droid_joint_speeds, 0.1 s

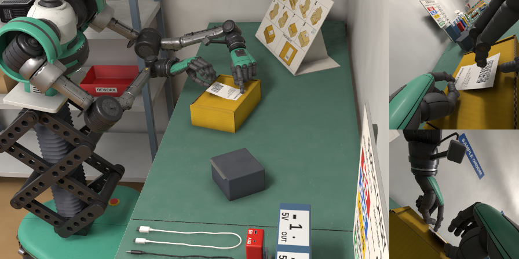R joints 53 2 -79 89 -51 -96 75, 552 68 110, 77 -32 -55, 57 -2 82, 21, tips 15 27 124, 21 63 126, 4 63 125, -12 63 122, -28 65 109. L joints 54 12 -12 64 65 -77 -58, 652 101 65, 11 -30 -95, -40 86 -31, 0, tips 33 -78 94, 30 -110 121, 5 -40 64, -10 -38 59, -22 -37 55. Torso joints 202. Base. Camera 911 -1613 982, -21 82 -53, 98 20 -8

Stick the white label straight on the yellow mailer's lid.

[-0.04, -0.02, -0.12, 0.21, 0.20, -0.25, -0.08, 0.80, 0.005, 0.018, 0.003, 0.000, 0.000, 0.000, 0.000, 0.000, 0.000, 0.000, 0.000, 0.000, 0.000, 0.000, 0.000, 0.00, -0.01, 0.00, -0.02, 0.00, 0.01, -0.01, 1.00, 0.000, 0.000, 0.000, -0.004, 0.009, 0.004, 0.000, 0.000, 0.000, 0.000, 0.000, 0.000, 0.000, 0.000, 0.000, 0.003, 0.000, 0.000, 0.00]
